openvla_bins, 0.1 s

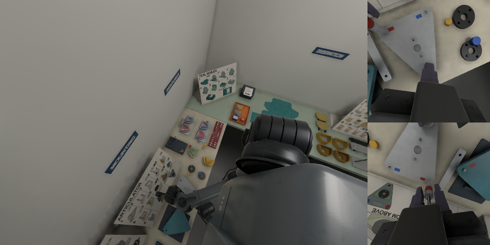R -59 474 815, 0 48 88, 16 87 -47, 27. L 78 488 846, -21 13 97, 86 -45 25, 0. Base. Camera 1019, 0 -48 -88

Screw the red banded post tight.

128 128 128 128 109 92 73 128 128 128 128 128 128 0 128 128 128
